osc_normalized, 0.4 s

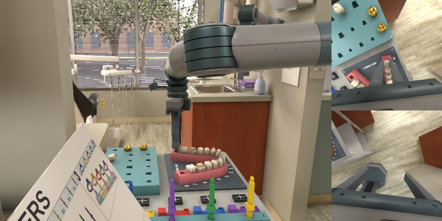R 476 -213 228, 0 0 -100, 0 -100 0, 128. L 606 226 32, 0 0 -100, 23 -97 0, 22. Base. Camera 246 1055 374, 42 -87 -24, -90 -44 0

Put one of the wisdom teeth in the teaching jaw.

[0.000, 0.000, 0.000, 0.000, 0.000, 0.000, -1.00, 0.000, -0.001, -0.064, 0.000, 0.000, 0.000, 0.74, 0.000, 0.000, 0.000]
